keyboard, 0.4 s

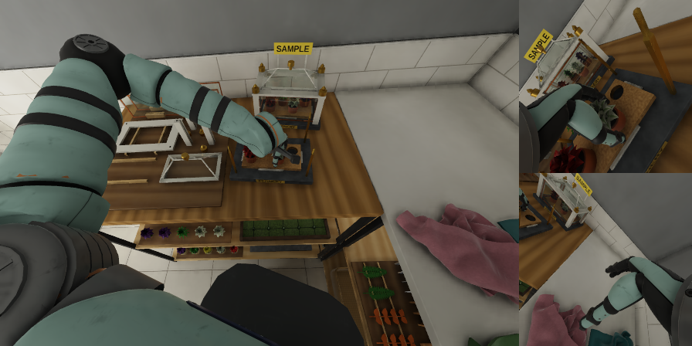R 400 207 145, 0 100 0, 14 0 99, 81, tips 13 -10 103, 18 89 104, 3 90 105. L 34 438 356, 0 100 0, -35 0 -94, 55, tips 13 -5 104, 20 -73 105, 6 -73 106. Base. Head 20 47. Camera 494, -5 83 55, 100 6 0

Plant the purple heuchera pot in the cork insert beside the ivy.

L> a2 r47 w2
